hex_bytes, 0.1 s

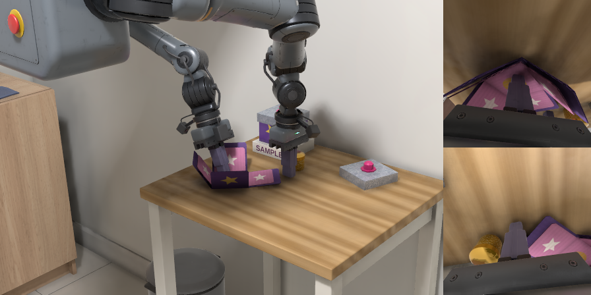R 142 689 1522, 0 100 0, -71 0 -70, 0. L -20 689 1534, 26 93 -27, 72 0 70, 0. Base. Camera 708, -1 38 93, 100 4 0

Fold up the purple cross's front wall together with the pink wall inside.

7E981B8167FB7EF800FF8800800800800800800FFD800800800
